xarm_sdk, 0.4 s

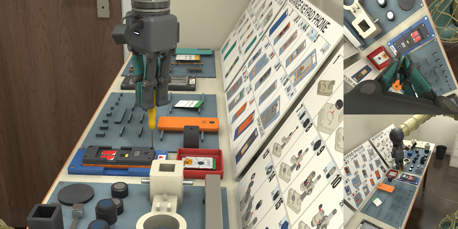R 639 -116 124, -1 0 -100, -65 76 1, 6. Base. Camera 726 -852 404, -6 92 -39, 100 7 0
arm.set_servo_cartesian([638.8, -115.9, 124.0, 179.6, -0.6, -139.8])
arm.set_gripper_position(47)
base.move(0.0, 0.0, 0.0)

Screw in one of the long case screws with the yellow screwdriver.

arm.set_servo_cartesian([638.0, -116.0, 120.8, 180.2, -0.9, -186.9])
arm.set_gripper_position(0)
base.move(-0.1, 0.0, 0.0)
